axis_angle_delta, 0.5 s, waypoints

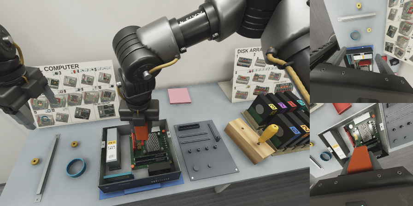R 417 25 217, 0 0 -100, -5 -100 0, 42. L 430 311 306, 0 0 -100, 97 -23 0, 87. Base. Head -3 47. Camera 130 -4 648, 68 -4 -73, -5 -100 0

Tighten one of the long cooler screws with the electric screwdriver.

right position: 0.0 0.0 -2.0; gripper: 3.2
left position: 0.0 0.0 0.0
base: 0.0 0.0 0.0
head: 0.2 0.1
